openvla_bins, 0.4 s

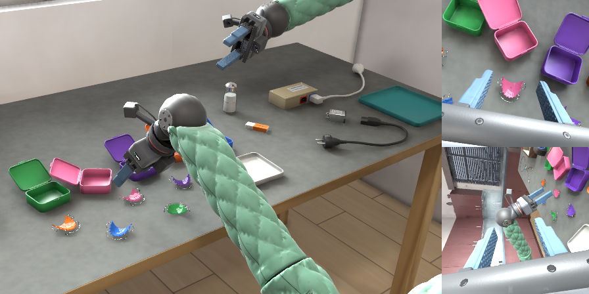R 11 -215 1361, -56 51 -65, -23 66 72, 58. L -183 54 1225, -54 52 66, 57 -35 74, 68. Camera 1472, 6 -88 -46

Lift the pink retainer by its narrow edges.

126 128 125 126 130 124 135 127 133 131 127 130 125 157
